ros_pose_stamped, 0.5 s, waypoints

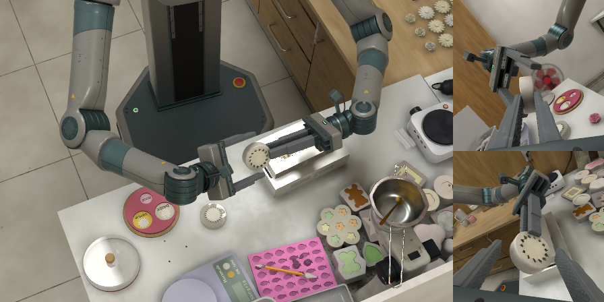R 586 -16 965, -33 81 -48, 80 -2 -60, 92. L 582 31 958, 8 -100 0, -86 -7 -51, 20. Base. Camera 1384 -390 2545, -46 17 -87, 32 95 2
right_pose: {position: {x: 0.5856, y: -0.0163, z: 0.9647}, orientation: {x: -0.707, y: -0.491, z: -0.109, w: 0.496}}
right_gripper: {position: 0.0923}
left_pose: {position: {x: 0.5823, y: 0.0307, z: 0.9575}, orientation: {x: 0.372, y: -0.600, z: 0.628, w: 0.326}}
left_gripper: {position: 0.0196}
base: {forward: 0.0000, left: 0.0000, turn_left: 0.000}

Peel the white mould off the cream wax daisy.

right_pose: {position: {x: 0.5849, y: -0.0306, z: 0.9618}, orientation: {x: -0.732, y: -0.277, z: -0.044, w: 0.621}}
left_pose: {position: {x: 0.5820, y: 0.0315, z: 0.9578}, orientation: {x: 0.617, y: -0.343, z: 0.391, w: 0.591}}
left_gripper: {position: 0.0096}
base: {forward: -0.0001, left: 0.0002, turn_left: 0.000}
